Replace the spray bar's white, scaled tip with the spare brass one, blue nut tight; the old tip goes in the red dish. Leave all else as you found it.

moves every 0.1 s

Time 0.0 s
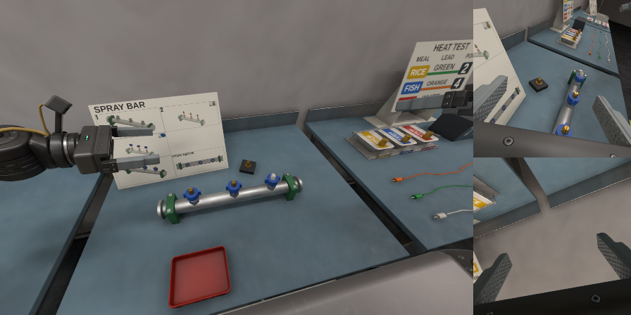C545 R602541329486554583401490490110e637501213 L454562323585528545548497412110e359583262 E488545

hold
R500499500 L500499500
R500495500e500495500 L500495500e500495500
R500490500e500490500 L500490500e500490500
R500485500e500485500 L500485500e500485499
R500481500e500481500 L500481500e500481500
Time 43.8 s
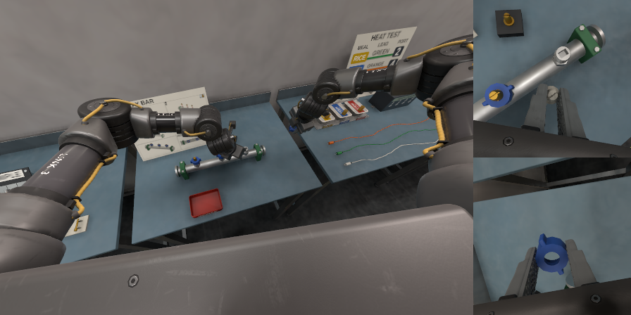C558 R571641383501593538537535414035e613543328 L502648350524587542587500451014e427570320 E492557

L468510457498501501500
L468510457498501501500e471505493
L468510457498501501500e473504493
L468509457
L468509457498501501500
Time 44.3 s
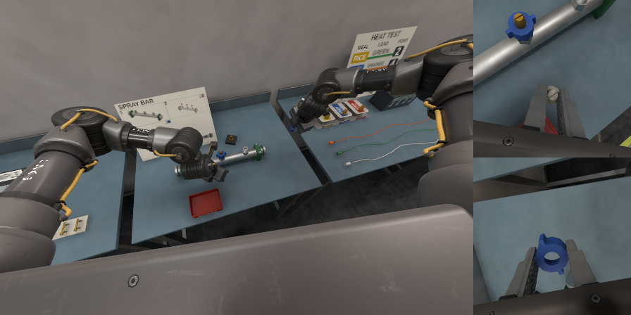C558 R571641383501593538537535414035e613543328 L485652328524588540586500449014e411573316 E492557

L468509457
L468510457498501501500
L469511459
L475516467
L482522476499500501500
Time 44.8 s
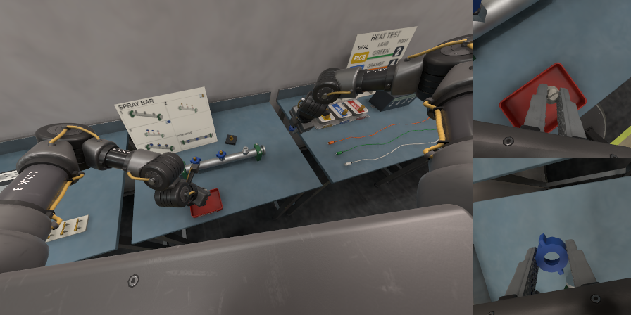C558 R571641383501593538537535414035e613543328 L470658308523590538586500448014e399580309 E492557

L490522487
L496516495
L500508499
hold
hold
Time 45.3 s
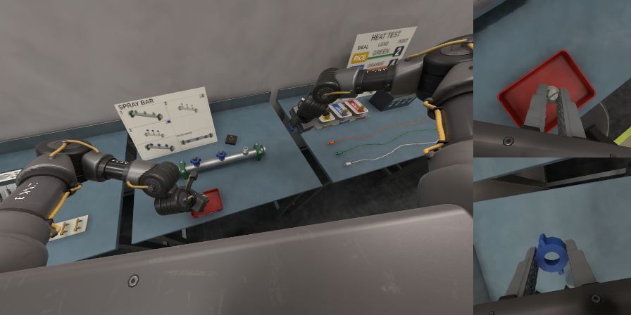C558 R571641383501593538537535414035e613543328 L468664306523590538586500448014e394587303 E492557

hold
L499507500
L499514500
L500521499
L501523499
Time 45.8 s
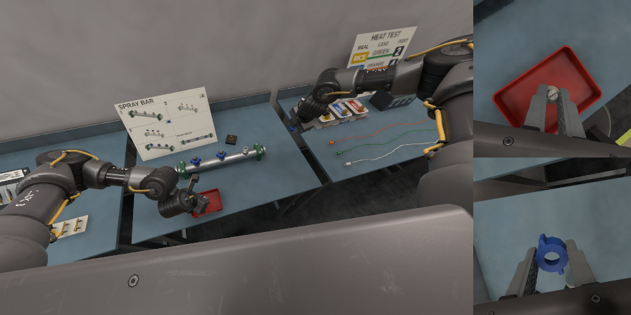C558 R571641383501593538537535414035e613543328 L468671306522590537586500448014e392592299 E492557

L500521500
L500516500
L500512500
L500509500
hold
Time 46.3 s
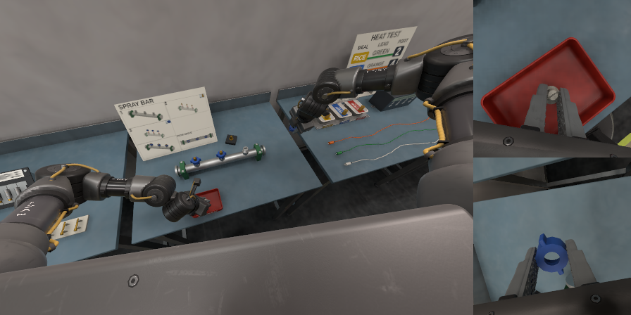C558 R571641383501593538537535414035e613543328 L468678306523590537586500448014e388599292 E492557

hold
hold
L500500499500500500518
hold
hold
hold
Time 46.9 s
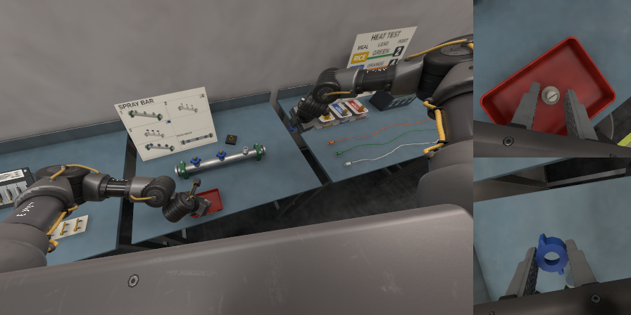C558 R571641383501593538537535414035e613543328 L468678306523590538586500448032e388599291 E492557

hold
hold
L500495500
L500487500
L499477503e506482517
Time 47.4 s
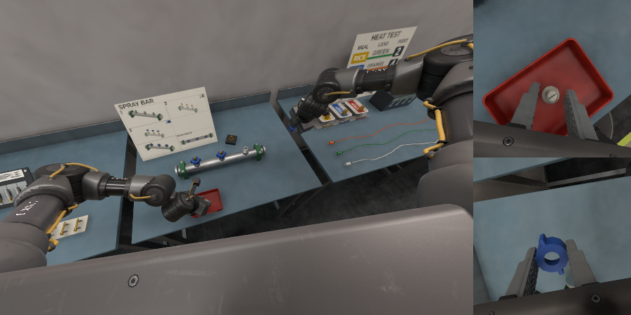C558 R571641383501593538537535414035e613543328 L468676306523590538586500448032e388598293 E492557

L498470507500499500500e510473525
L495468517500496500503
L490469530499492500500
L486471540499489501504
L484472544499488501500
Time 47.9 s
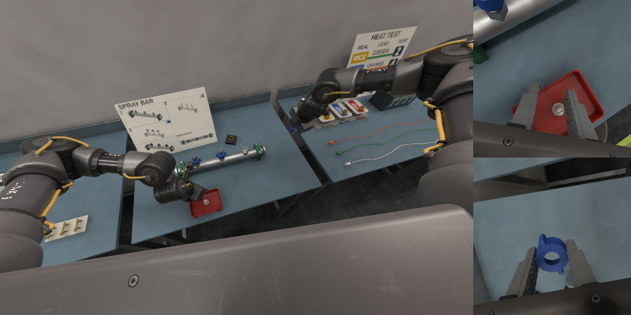C558 R571641383501593538537535414035e612543328 L464660317519590539590500457032e391582304 E492557

L483473544500488501505
L483472545500488500500
L484473544500489500500
L484473544500489500500e500471506
L486475540500489500500
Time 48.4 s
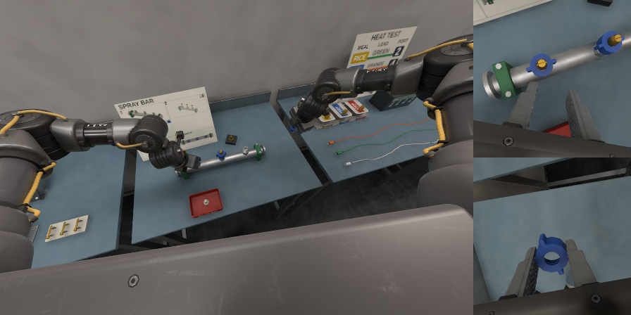C558 R571641383501593538537535414035e613543328 L456646340510590542597500477037e390566308 E492557

L488478534500491500500
L490483526500493500503
L492487520500495501500
L495493512500496501500
L498496506500498500500
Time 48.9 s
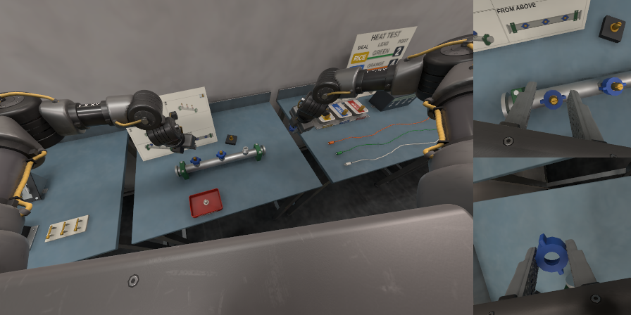C558 R571641383501593538537535414035e613543328 L451638353505590542599500489040e391559310 E492557

hold
hold
hold
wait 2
B504500496
B514500485
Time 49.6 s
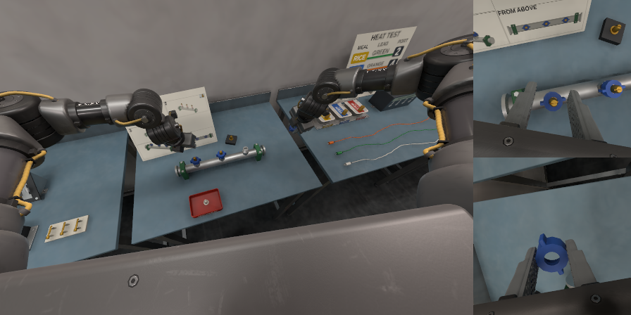C558 R571641383501593538537535414035e613543329 L451638354505590542599500489040e391559310 E492557

B529499469
R502503504 L502502505 B542498457
R503505506 B550498450
L503503506 B552498448
B550498449
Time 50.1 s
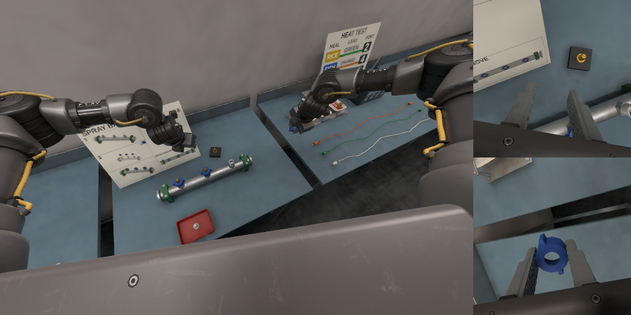C558 R571642382501593537537534414035e613542327 L452638354505591542599500489040e391559309 E492557

B541499457
B529499470
L499497495 B513500485
R498497497 L497498495
R497497496
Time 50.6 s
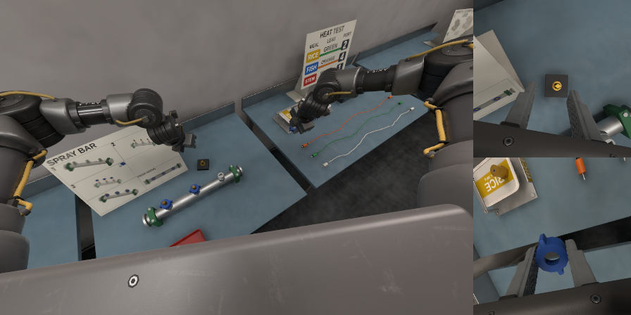C558 R571642382501593537537534414035e612542327 L451638353505591542599500489040e391559308 E492557

hold
hold
L502501503
hold
hold
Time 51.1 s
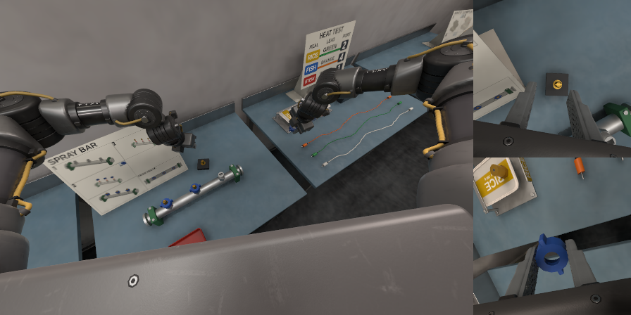C558 R571642383501593537537534414035e612543327 L451638353505591542599500489040e391559309 E492557

hold
hold
hold
L503506502500505500503
L506512503500510500506
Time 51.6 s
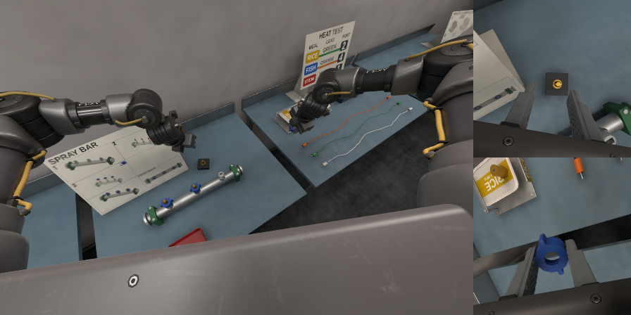C558 R571641383501593538537535414035e613543328 L452638354506590542599500487040e391560309 E492557

L507518502500514500500
L507521501501517500511
L508523501501519500500
L508523502501519499503
L509523503501519499500
